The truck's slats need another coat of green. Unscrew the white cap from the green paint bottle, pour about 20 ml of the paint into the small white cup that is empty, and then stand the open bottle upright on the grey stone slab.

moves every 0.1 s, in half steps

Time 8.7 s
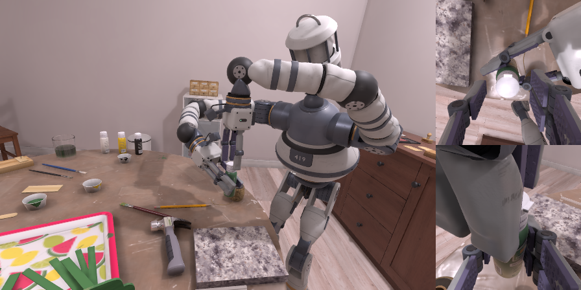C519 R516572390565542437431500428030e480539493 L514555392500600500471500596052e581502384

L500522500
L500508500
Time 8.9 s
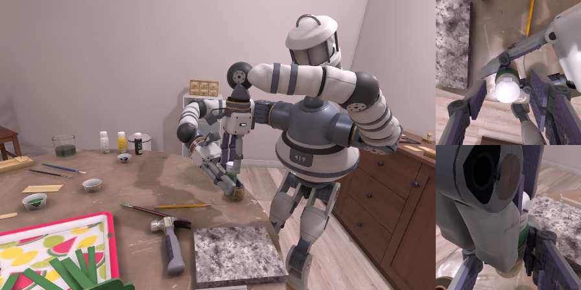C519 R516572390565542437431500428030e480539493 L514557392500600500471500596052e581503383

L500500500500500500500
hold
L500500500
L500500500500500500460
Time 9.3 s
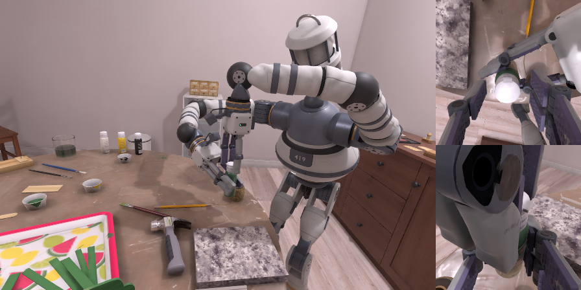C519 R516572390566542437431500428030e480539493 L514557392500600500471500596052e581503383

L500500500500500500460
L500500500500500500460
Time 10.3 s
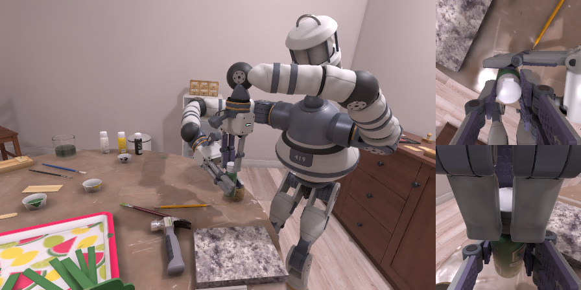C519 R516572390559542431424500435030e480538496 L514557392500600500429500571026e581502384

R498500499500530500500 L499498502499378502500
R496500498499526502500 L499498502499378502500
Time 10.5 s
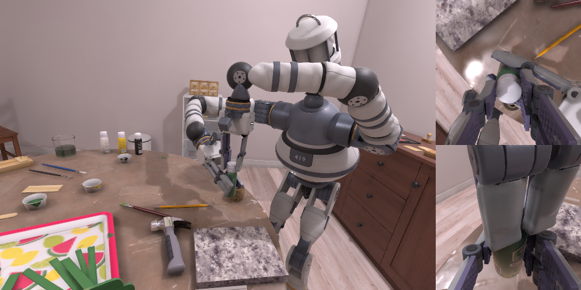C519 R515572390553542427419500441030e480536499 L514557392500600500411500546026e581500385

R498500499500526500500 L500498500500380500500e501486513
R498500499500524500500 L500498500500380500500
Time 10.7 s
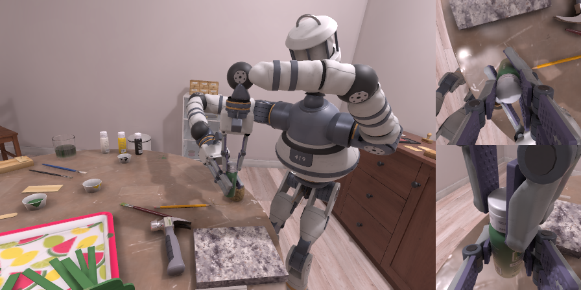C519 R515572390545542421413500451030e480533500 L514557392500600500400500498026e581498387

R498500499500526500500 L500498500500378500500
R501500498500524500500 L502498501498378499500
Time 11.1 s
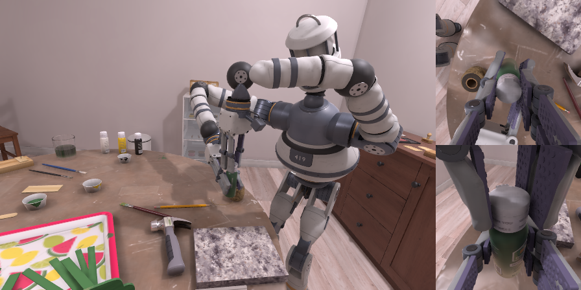C519 R515572390531542415406500466030e482522499 L514557392500600500433500426026e581495391

R496498498500526500500e530404456 L500498500500380500500e501488518
R496500498500526500500 L500498500499380502500e500492509
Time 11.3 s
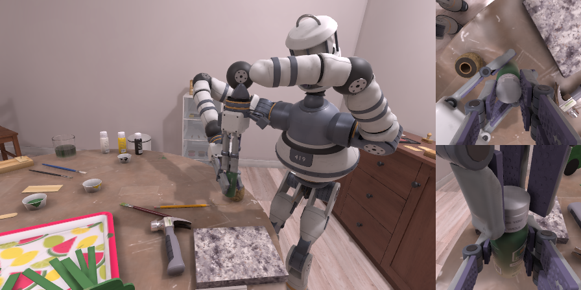C519 R515572390523542412403500475030e485513495 L514556392501600500468500405026e581494393

R496500498500526500500 L500498500499380502500
R496500498502528501500e533446455 L500500500500380500500e503500499
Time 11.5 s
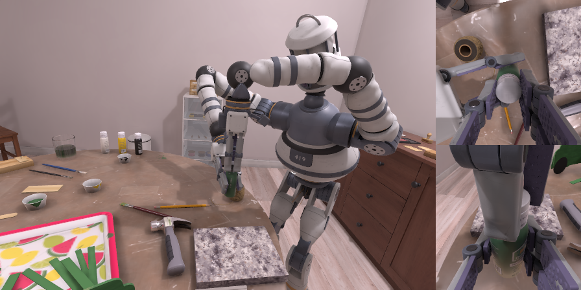C519 R515572390515542410401500484030e488505490 L514556392500600500507500400026e581494394

R496500498500528500500 L500498500500380500500e502502495
R496500498500526500500e522474466 L502500501502380501500e503500493
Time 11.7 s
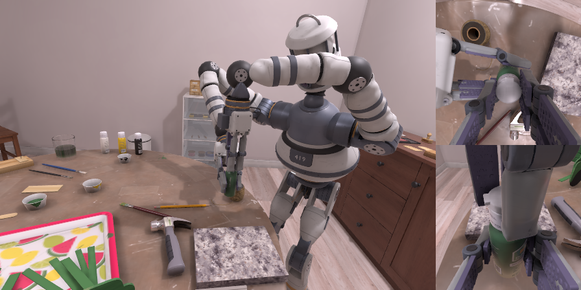C519 R514572390508542410400500491030e491501487 L514556392500600499536499407026e581494394

R498502499500526500500 L503502499502378501500e502500495
R496500498500526500500 L502498501500378500500e503498499
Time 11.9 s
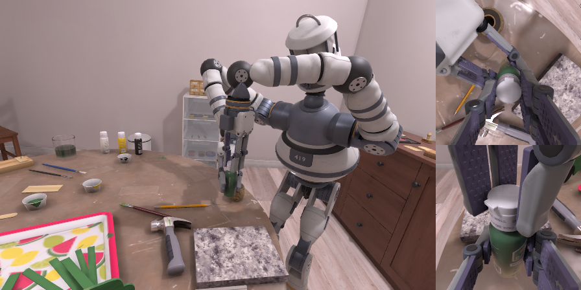C519 R514572390500542409400500500030e493498483 L514556392500600500570500429026e581494394

R496500498500526500500e521484461 L502498501500380500500e501498498
R496500498500526500500e514494467 L502498501500380500500e502500496
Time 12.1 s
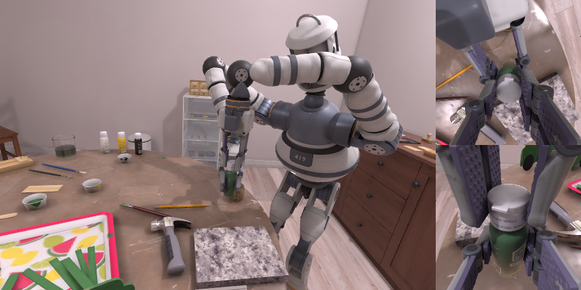C519 R514572390490542410401500511030e496496479 L514556392500600499596500471026e581494394

R498502499501526498500e512500468 L502498501502378501500
R499502497501526498500 L503496499502378501500e499500497
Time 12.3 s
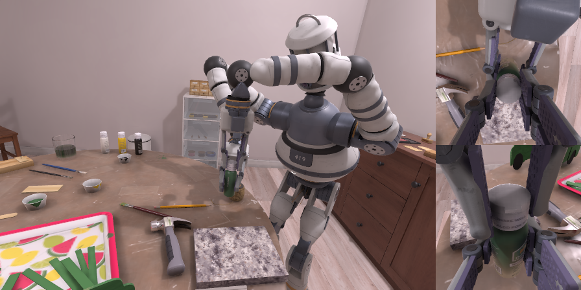C519 R513572390482542411402500520030e497496476 L514556392500600500599500512026e581493394

R499502497501526498500e517500462 L503496499502380501500e502500496
R499502497500526500500e509508465 L502496501500380500500e501500498
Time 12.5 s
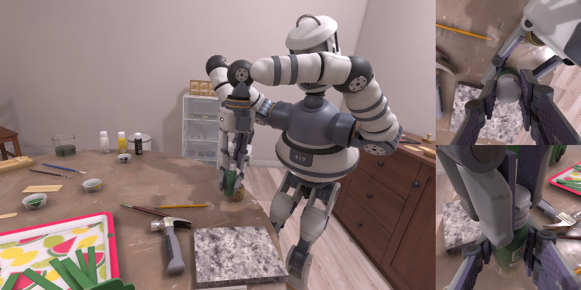C519 R513572390474542413404500528030e499495472 L514556392500600500587500550026e581494394

R498502499500526500500e504516467 L502494501500382500500
R500502500500522500500 L502494501500396500500
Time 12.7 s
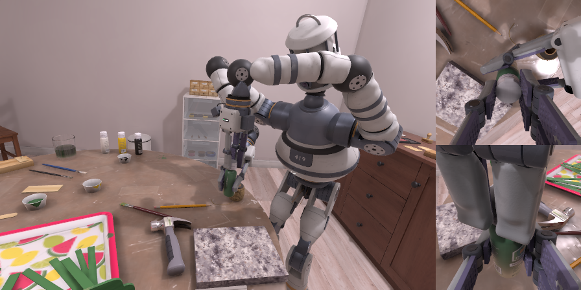C519 R513572390466542416407499537030e500496469 L514555392500600499561500579026e581493394

L503496499502438501500
hold
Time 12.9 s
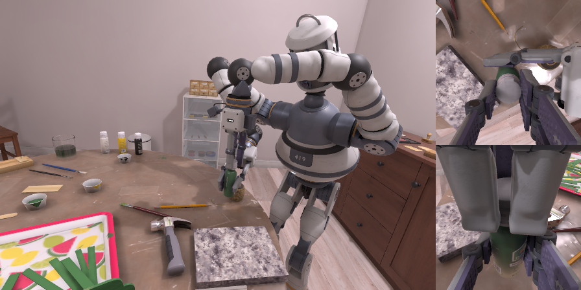C519 R513572390463542417408499540030e501497467 L514555392500600500546500589026e581492396

L500500500500496500500
R500500500501500498500
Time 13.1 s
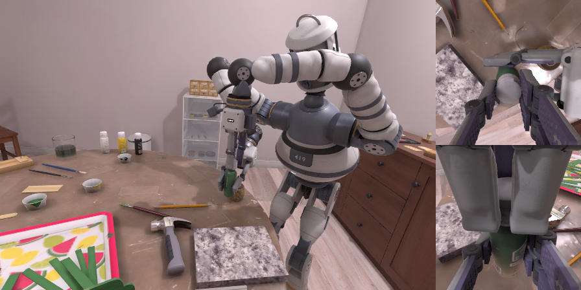C519 R513572390464542417408499540030e500497467 L514555392500600500545500589026e581492396

hold
hold
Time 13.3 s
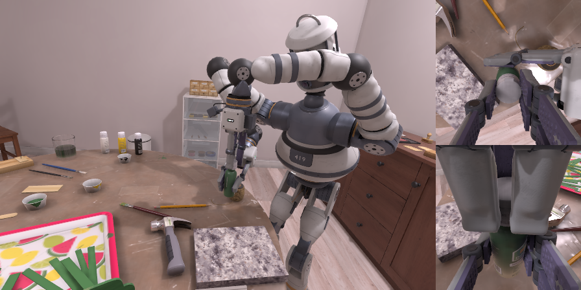C519 R513572390464543417408500540030e500497467 L514555392500600500545500589026e581492396

L500486500
R497500501 L500472500
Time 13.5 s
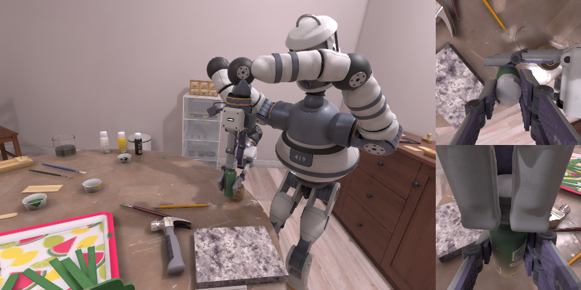C519 R513572390464543417408500540030e500497467 L514553392500600500545500589026e581492396

R476500509500504500500 L500460500
R449500521500510500500 L500464500
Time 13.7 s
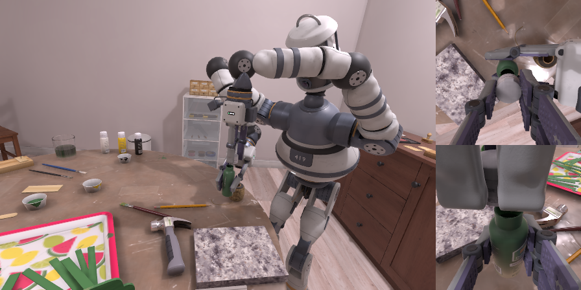C519 R510572391462542418409500541030e500497468 L514549392500600500545500589026e581491397

R420500533500514500500 L500476500
R401500537501516503500e474502563 L502496501500502500500
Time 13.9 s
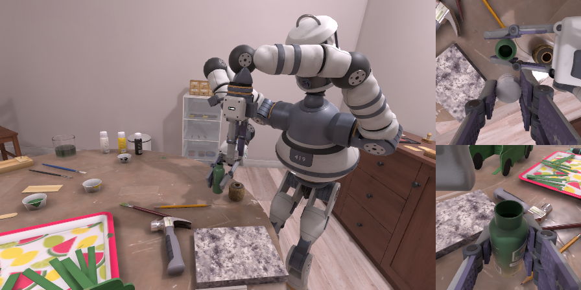C519 R502572394459543419411500546030e497497473 L514547392500600500545500589026e582491397

R390500537502516505500e478500565 L510524498501508498500
R383498532504514506500e484498561 L520552494501514498500
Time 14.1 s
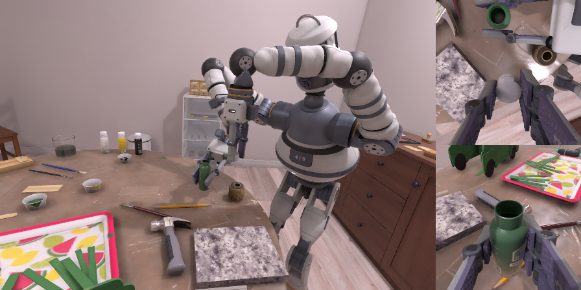C519 R491572398454542422413498550030e495498480 L515550392500600500548500588026e582491397

R384500525506512507500 L531582490500522500500
R383500523507510510500 L540602489500526500500e527496459
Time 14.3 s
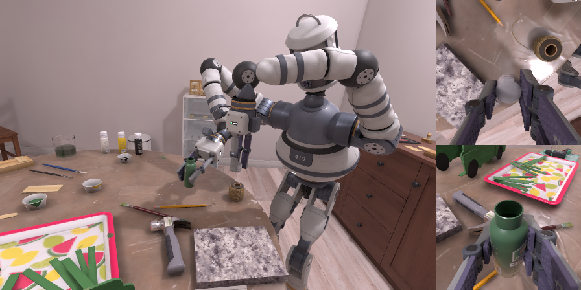C519 R483572399451542424415496552030e493498485 L517556391500600500553500585026e584490394

R384500521509510510500 L542612488500528500500e519508456
R382498520509510510500 L540612489500528500500
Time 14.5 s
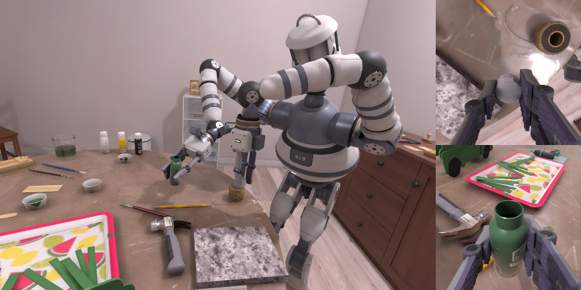C519 R471572401448543426416492554030e492498489 L521567390500600500560500580026e586491390

R382498520509510510500 L528608491500526500500
R384498521509510510500 L519600495500520500500
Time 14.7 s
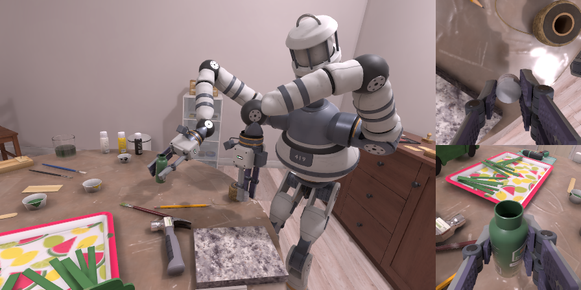C519 R457572404444543430419486557030e491499492 L525580389500600500569500573026e586493387

R384500521510508513500 L510582498500514500500
R384500521510506513500 L504560500500510500500
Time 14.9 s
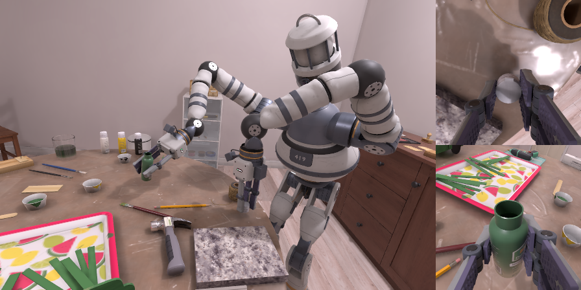C519 R448572405441543432420483558030e490501493 L526587389501600500571500570026e584496386

R386502522512500516500e491518496 L500536500
R384500521515496520500e489522491 L499522502
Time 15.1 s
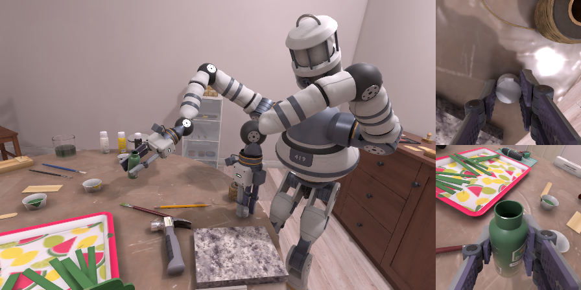C519 R435573408438543434422475557030e489503493 L526592389501600500573500569026e583498386

R385502519520492524500e485530489 L500512500
R387502518524490526500e482538492
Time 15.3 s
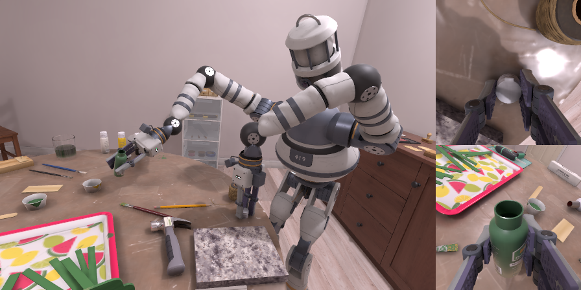C519 R426573409437542434422468554030e488505492 L526592389500600500573500569026e582498386

R392504516525486526500
R397504516525484526500 L500500500500502500500
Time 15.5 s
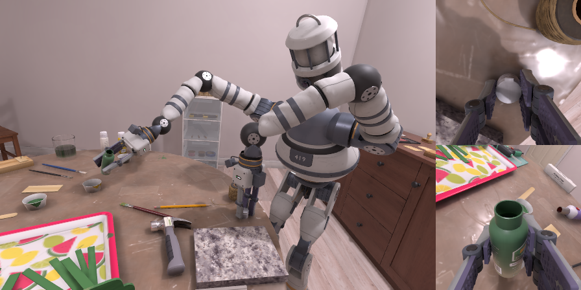C519 R413573411437543435423454545030e486510491 L526592389500600500573500569026e582498385

R402502514525484528500
R404504515525484528500
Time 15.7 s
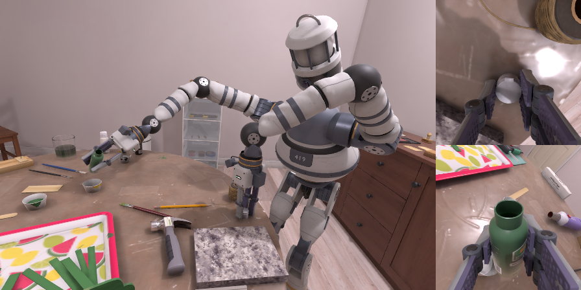C519 R403574412437543435425444536030e484516491 L526592389500600500573500568026e582498385

R417502514522486525500
R433504514517488521500
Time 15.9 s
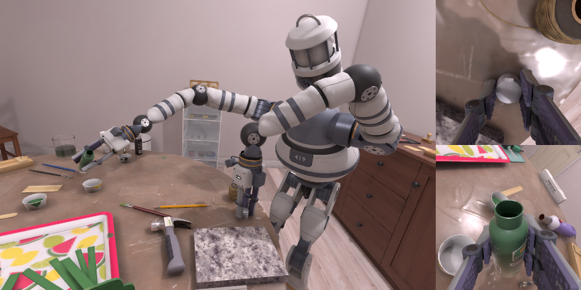C519 R396574414437543436428436528030e482524491 L526592389500600500573500568026e582498385

R460502511
R483502504
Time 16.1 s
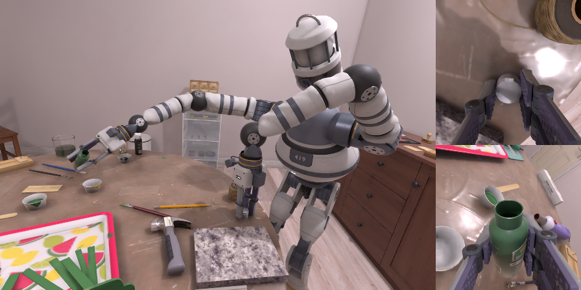C519 R392575415437543436430433525030e481530491 L526592389500600500573500568026e582498385

R496498498499500502500
hold
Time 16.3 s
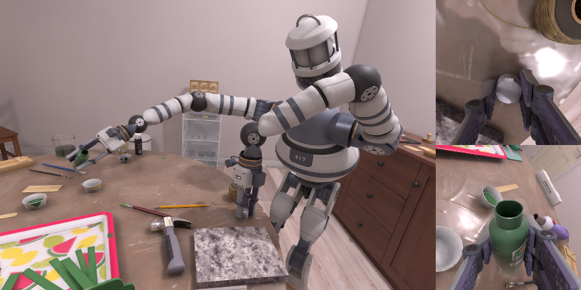C519 R392574415436542435430433525030e481531491 L526592389500600500573500568026e582498385

hold
hold
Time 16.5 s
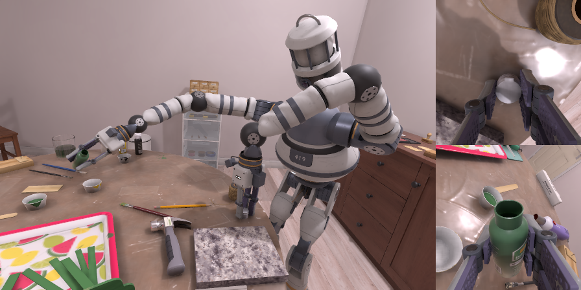C519 R392574415436542435430433525030e481531491 L526592389500600500573500568026e582498385

hold
hold
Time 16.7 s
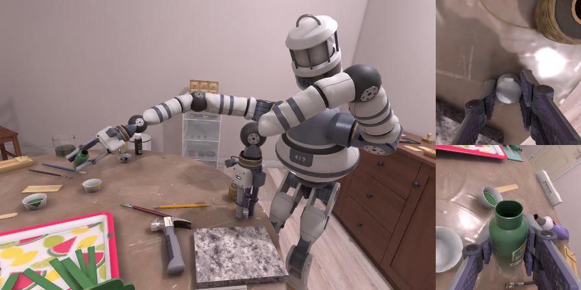C519 R392574415436542435430433525030e481531491 L526592389500600500573500568026e582498385

hold
hold
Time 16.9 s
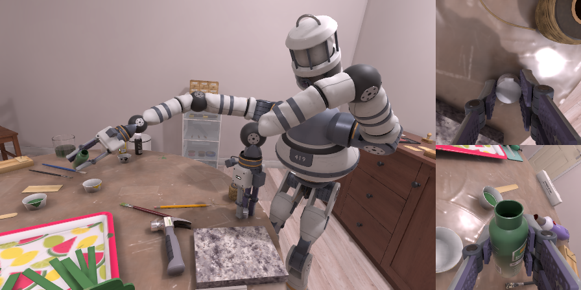C519 R392574415436542435430433525030e481531491 L526592389500600500573500568026e582498385

hold
hold
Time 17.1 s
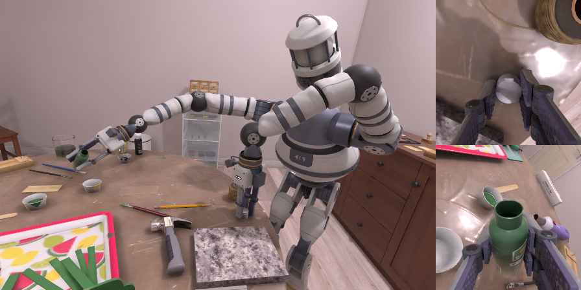C519 R392574415436542435430433525030e481531491 L526592389500600500573500568026e582498385

hold
hold
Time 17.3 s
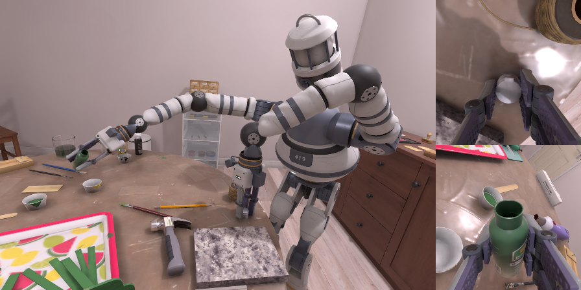C519 R392574415436542435430433525030e481531491 L526592389500600500573500568026e582498385

hold
hold
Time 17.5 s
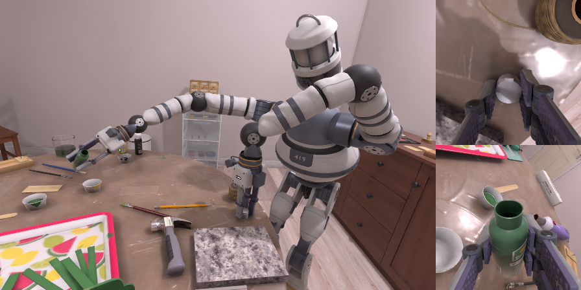C519 R392574415436542435430433525030e481531491 L526592389500600500573500568026e582498385

hold
hold
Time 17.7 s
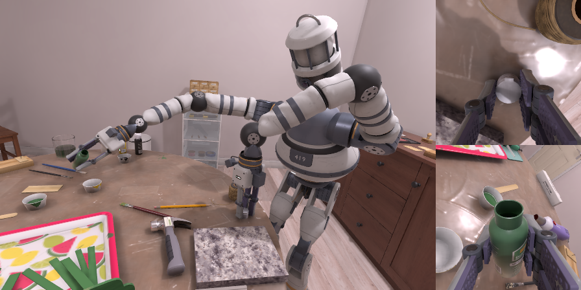C519 R392574415436542435430433525030e481531491 L526592389500600500573500568026e582498385

hold
hold
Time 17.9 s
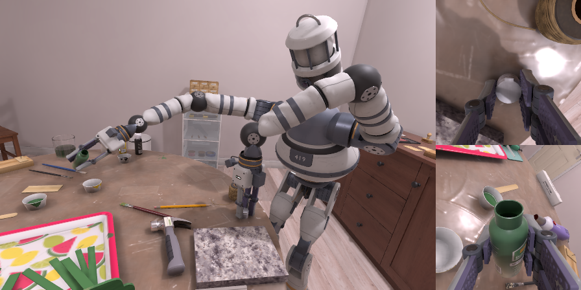C519 R392574415436542435430433525030e481531491 L526592389500600500573500568026e582498385

hold
hold
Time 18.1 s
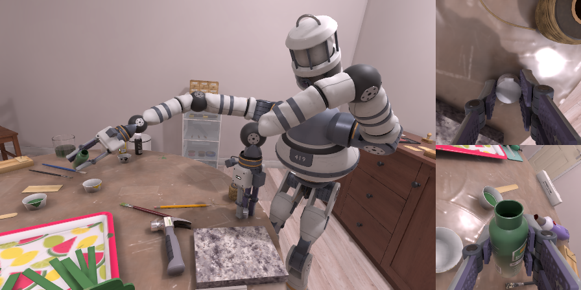C519 R392574415436542435430433525030e481531491 L526592389500600500573500568026e582498385

hold
hold
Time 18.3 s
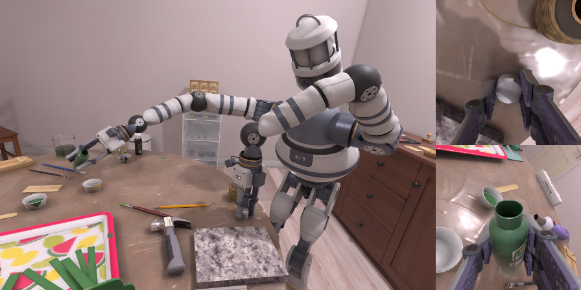C519 R392574415436542435430433525030e481531491 L526592389500600500573500568026e582498385

hold
hold
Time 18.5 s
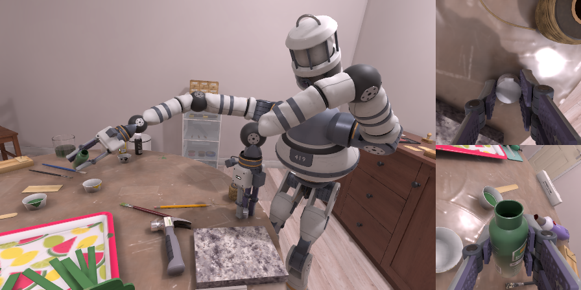C519 R392574415436542435430433525030e481531491 L526592389500600500573500568026e582498385

hold
hold
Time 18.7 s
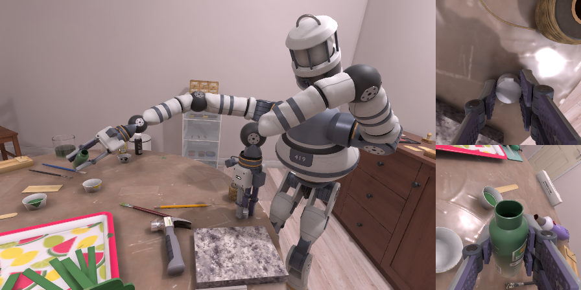C519 R392574415436542435430433525030e481531491 L526592389500600500573500568026e582498385

L500500500500500500528
hold
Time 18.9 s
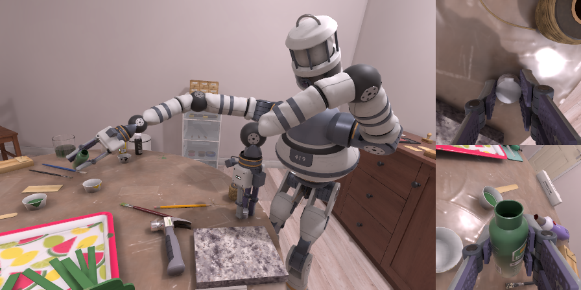C519 R392574415436542435430433525030e481531491 L526592389500600500573500568026e582498385

hold
hold
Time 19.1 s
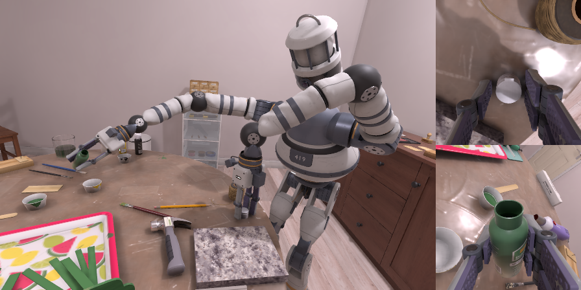C519 R392574415436542435430433525030e481531491 L526592389500600500573500568051e582498385

hold
hold
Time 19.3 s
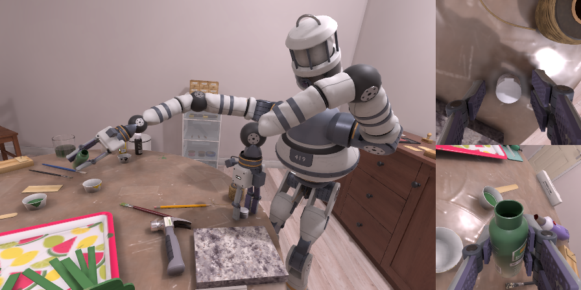C519 R392574415436542435430433525030e481531491 L526592389500600500573500568055e582498385

L500492500
L500468500e513488495
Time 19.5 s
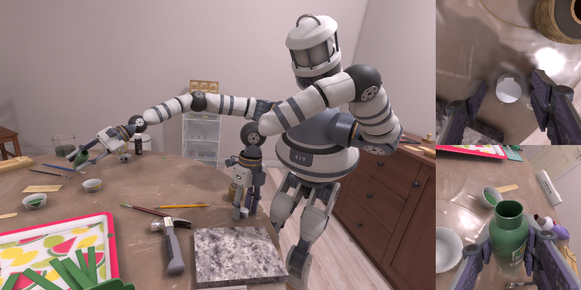C519 R392574415436542435430433525030e481531491 L526592389500600500573500568055e582498385

L502440496499500502500
L513416486496500505500
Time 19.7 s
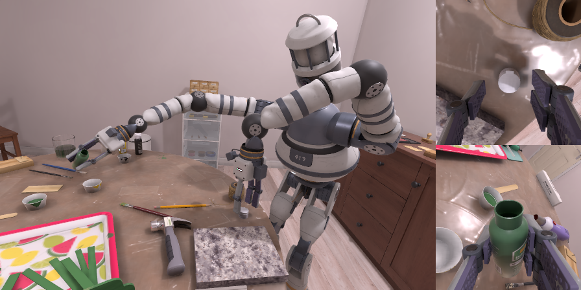C519 R392574415436542435430433525030e481531491 L526585388499600499573501568054e584496385

R500502500503498503500 L529410473492500508500
R499508502512494512500 L549418454488500512500
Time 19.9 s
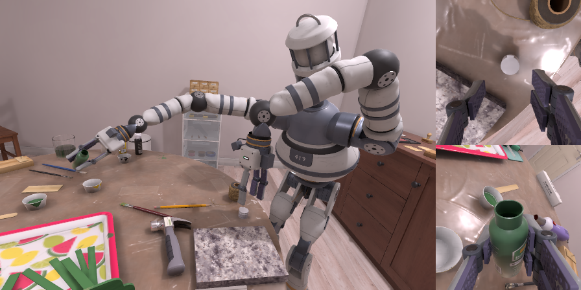C519 R392574415436542435431432524030e481531491 L528578386497600497573504568054e590490386

R497516503520488520500 L566434435483500514500e597440488
R494520504524484524500 L577448425479500517500e613464458
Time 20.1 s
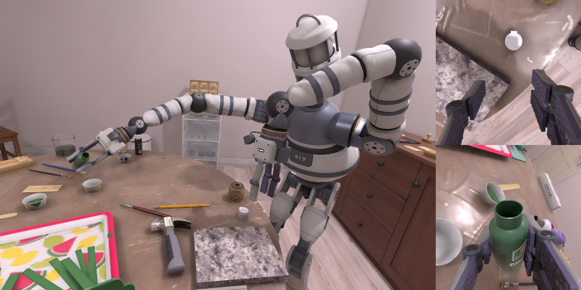C519 R392576415436542436435425515030e481532491 L536570379490599490573514567055e599484385

R494520504525484526500 L579456424479498519500e626496427
R495518502525484526500 L579458424479498519500e635522411
